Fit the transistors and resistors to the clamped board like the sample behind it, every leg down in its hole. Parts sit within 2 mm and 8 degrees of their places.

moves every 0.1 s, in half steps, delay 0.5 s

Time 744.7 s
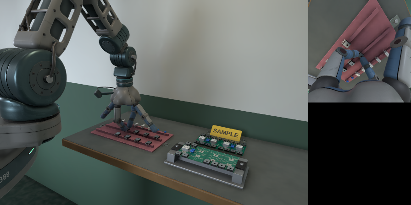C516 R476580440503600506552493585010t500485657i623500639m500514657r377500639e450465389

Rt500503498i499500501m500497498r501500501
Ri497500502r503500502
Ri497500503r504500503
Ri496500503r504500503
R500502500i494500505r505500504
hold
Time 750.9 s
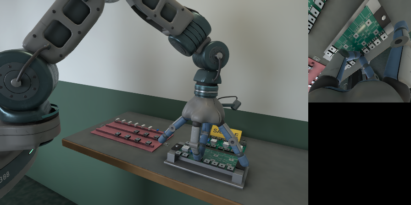C516 R532575380497600494449493414003t500489657i617500644m500511657r383500644e476470368

R500492500
R498484502
R487476509500492500500
R471472518500480500500t500494500m500506500
R455474534500460500500t500493500
R441482545498440500500
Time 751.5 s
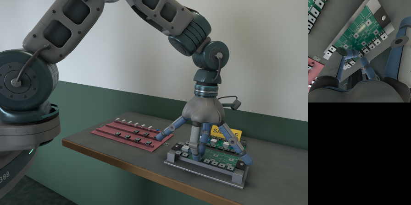C516 R532575380497600494449493414013t500484657i624500638m500516657r376500638e476470368

R436490549498422500500m500503500
R434496549500412502500
R433498545500408502500
R437498545500406502500
R441500543500406500500
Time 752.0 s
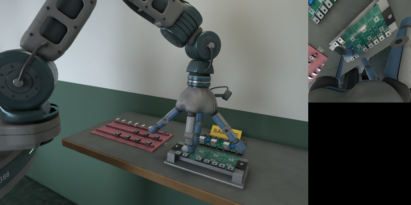C516 R527569384498600494463494407021t500480657i624500638m500520657r376500638e470466369

R445500541500406500500e471490492
R445500541500408502500e475492490
R445500539500408502500
R445500541500406500500
R445500541500406500500
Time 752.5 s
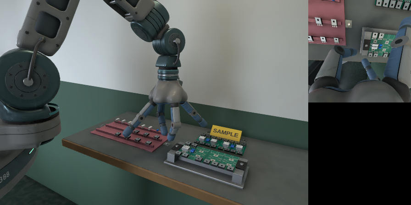C516 R509567397503600494541493409026t500477657i624500638m500523657r376500638e457460371

R443500541500408502500
R441500543500408502500
R439500545500408500500
R438502547500410500500
R439510545500420502500
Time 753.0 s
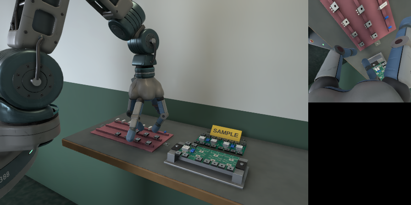C516 R495567409507600498596492474027t500477657i624500638m500523657r376500638e449458370

R443518541500432502500
R456526532500448500500
R472530522500464500500
R487528509500480500500
R496518502
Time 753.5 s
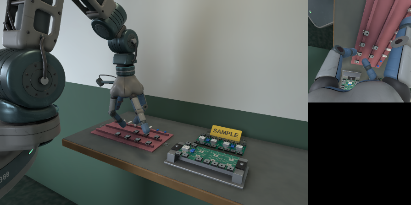C516 R479568421506600504583493556027t500477657i624500638m500523657r376500638e444457371

R500508500
hold
hold
hold
R500508498t500501500m500499500
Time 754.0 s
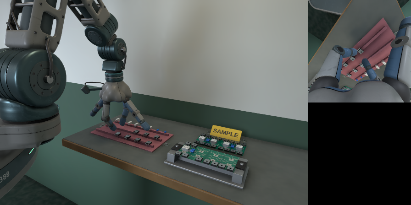C516 R469574428504600506551493586027t500477657i624500638m500523657r376500638e444459377

R500518500t500502499i499500501m500496498r501500501
R500520500t500504500i500500499m500495500r500500499
R498516500t500504500r500500499
R500510500t500503501i501500499m500497501r499500499
R500506500t500501499i500500501m500498499r500500501
Rt500502499i499500502m500497498r501500502
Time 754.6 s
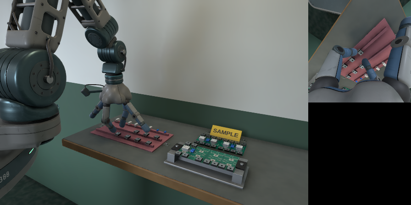C516 R469576428504600506551493586026t500477657i624500638m500523657r376500638e445459379

Ri499500501m500498499r501500501
R500500500t500502500i497500502m500498500r503500502
Rt500503501i501500499m500498501r499500499
Rm500498501
Rt500503501m500497501
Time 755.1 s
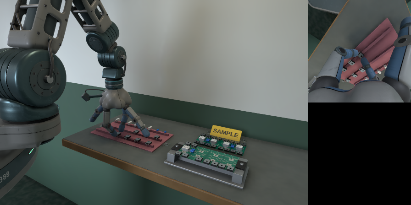C516 R469580428504600506551493586016t500482657i624500638m500517657r376500638e446460381

Rt500504500m500496500
Rt500505500m500496500
Rt500505500m500495500
Rt500505500
Rt500502499m500499499
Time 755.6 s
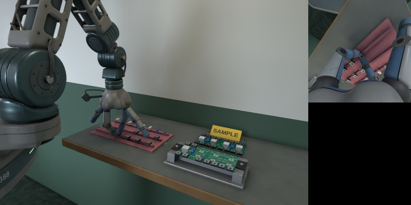C516 R469580428504600506551493586010t500485657i623500639m500514657r377500639e446460381

Rt500503498i497500503m500497498r503500503
Ri495500504r505500504
Ri495500504r505500504
Ri496500503r504500503
Ri495500504r505500504
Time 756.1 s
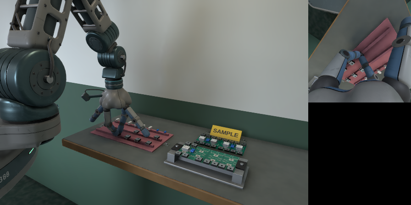C516 R469579428504600506551493586001t500490658i624500638m500510658r376500638e446460381

hold
hold
hold
R500500498
hold
